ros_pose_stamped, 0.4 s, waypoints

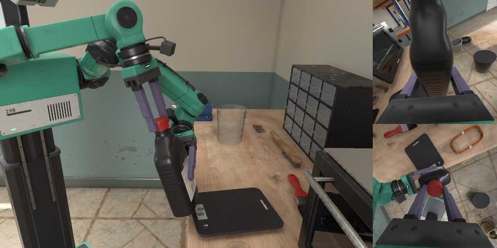R 520 128 264, 24 17 -96, 29 -95 -10, 39. L 557 151 125, 62 -69 -37, -78 -55 -29, 57. Camera 987 -247 491, -66 66 -36, 70 71 1
right_pose: {position: {x: 0.5199, y: 0.1275, z: 0.2645}, orientation: {x: -0.979, y: -0.138, z: -0.132, w: 0.070}}
right_gripper: {position: 0.0386}
left_pose: {position: {x: 0.5572, y: 0.1511, z: 0.1253}, orientation: {x: 0.692, y: -0.451, z: 0.545, w: 0.144}}
left_gripper: {position: 0.0570}

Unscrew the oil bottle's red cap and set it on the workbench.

right_pose: {position: {x: 0.5189, y: 0.1277, z: 0.2650}, orientation: {x: -0.955, y: -0.255, z: -0.141, w: 0.054}}
right_gripper: {position: 0.0287}
left_pose: {position: {x: 0.5561, y: 0.1510, z: 0.1274}, orientation: {x: 0.690, y: -0.450, z: 0.547, w: 0.145}}
left_gripper: {position: 0.0466}
